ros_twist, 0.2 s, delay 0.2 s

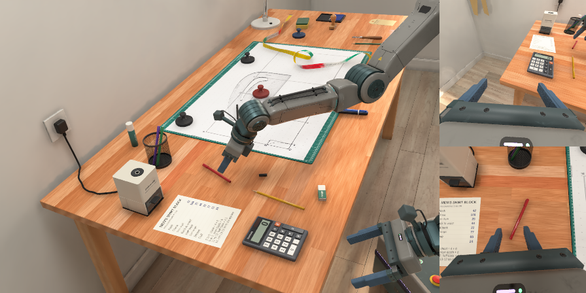R 850 -225 67, 40 -29 -87, -59 -81 0, 46. L 700 252 96, 79 -37 -50, -45 -89 -5, 110. Camera 1067 736 832, -17 -80 -58, -95 29 -11

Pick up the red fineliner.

right_twist: {linear: {x: 0.011, y: -0.017, z: -0.080}, angular: {x: 0.00, y: 0.00, z: 0.02}}
right_gripper: {position: 0.046}
left_twist: {linear: {x: 0.000, y: 0.000, z: 0.000}, angular: {x: 0.00, y: 0.00, z: 0.00}}
left_gripper: {position: 0.110}
